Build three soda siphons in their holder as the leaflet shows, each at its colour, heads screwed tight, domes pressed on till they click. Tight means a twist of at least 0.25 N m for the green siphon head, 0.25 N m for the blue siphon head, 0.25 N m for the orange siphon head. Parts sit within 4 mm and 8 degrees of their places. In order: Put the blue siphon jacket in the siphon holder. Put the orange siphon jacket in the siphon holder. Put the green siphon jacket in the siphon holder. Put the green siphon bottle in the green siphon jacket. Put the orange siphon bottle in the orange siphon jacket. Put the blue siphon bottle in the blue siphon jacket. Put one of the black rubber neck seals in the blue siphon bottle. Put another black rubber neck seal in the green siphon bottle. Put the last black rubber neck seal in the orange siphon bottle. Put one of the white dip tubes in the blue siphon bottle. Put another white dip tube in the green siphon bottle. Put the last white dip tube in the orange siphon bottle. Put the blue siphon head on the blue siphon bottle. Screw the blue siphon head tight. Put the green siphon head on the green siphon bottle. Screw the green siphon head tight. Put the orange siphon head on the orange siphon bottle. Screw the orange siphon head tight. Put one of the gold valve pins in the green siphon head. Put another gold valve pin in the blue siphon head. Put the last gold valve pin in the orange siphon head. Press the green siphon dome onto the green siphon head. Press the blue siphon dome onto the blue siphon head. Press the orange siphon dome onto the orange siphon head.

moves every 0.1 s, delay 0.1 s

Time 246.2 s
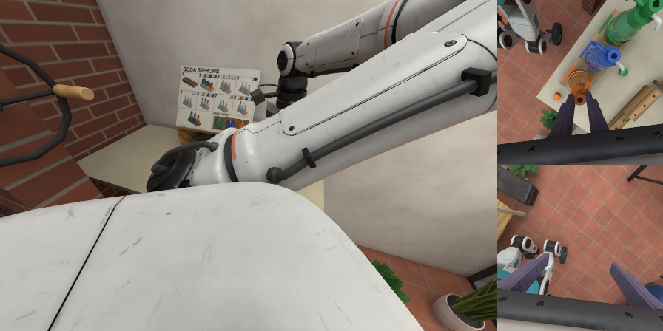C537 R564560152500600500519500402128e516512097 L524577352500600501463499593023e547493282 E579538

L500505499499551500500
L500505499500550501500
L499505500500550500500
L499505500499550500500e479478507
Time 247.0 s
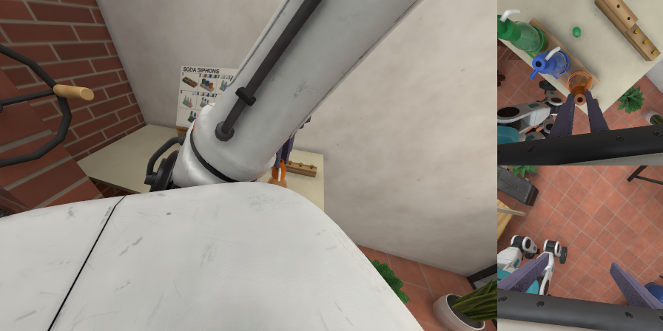C537 R564560152500600500519500402128e516512097 L524577352500600501590500544023e526473286 E579538

L500502500499514500500
hold
hold
L500500500500500500500
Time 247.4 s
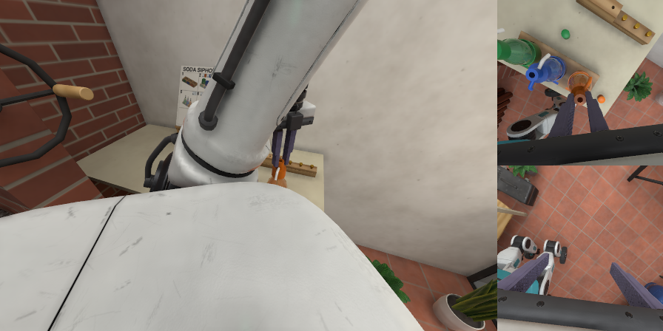C537 R564560152500600500519500402128e516511097 L524577352500600501595500532023e523471287 E579538

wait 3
L500500500500500500514
L500500500500500500513
hold
hold
L500500500500499500500
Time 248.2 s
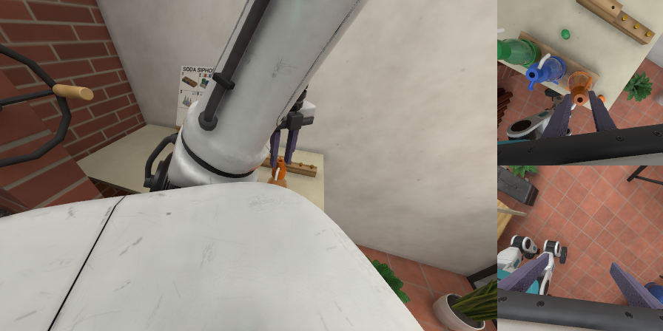C537 R564560152500600500519500402128e516511097 L524577352500600501595500532037e523471287 E579538

L500500500500492500500
L500499500500483500500
L500498500500471500500
L500499499500460500500
